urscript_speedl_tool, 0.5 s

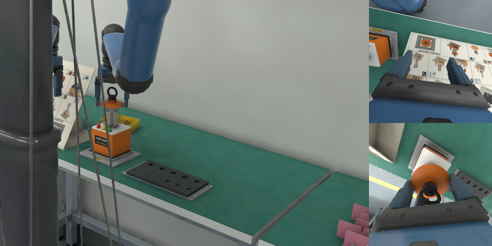R -199 574 1739, 0 100 1, 100 0 9, 83. L -425 569 1811, 0 100 0, -82 0 57, 80. Base. Camera 765, 2 34 94, 100 -7 0

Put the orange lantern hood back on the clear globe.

speedl(in_tool([0.000, 0.000, 0.018, 0.00, 0.00, 0.00]), a=5) # right
rq_move(57) # right
speedl(in_tool([0.000, 0.000, 0.000, 0.00, 0.00, 0.00]), a=5) # left
rq_move(38) # left
set_base([0.000, 0.000, 0.000])
